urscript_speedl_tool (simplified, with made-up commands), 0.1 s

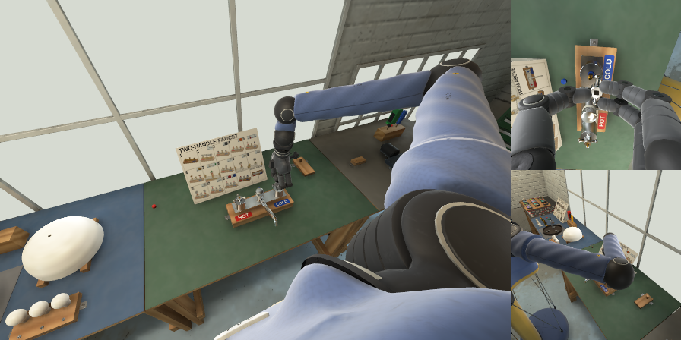R 102 684 588, -1 100 0, 38 0 -93, 9, tips 0 -18 159, 15 14 160, -15 14 160. Base. Camera 846, 0 71 70, 100 0 0

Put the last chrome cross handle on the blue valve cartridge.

speedl(in_tool([0.043, -0.041, 0.021, -0.03, 0.00, 0.29]), a=5)
rq_move(255)
set_thumb([0.000, 0.000, 0.000])
set_index([0.000, 0.000, 0.000])
set_middle([0.000, 0.000, 0.000])
set_base([0.000, 0.000, 0.00])
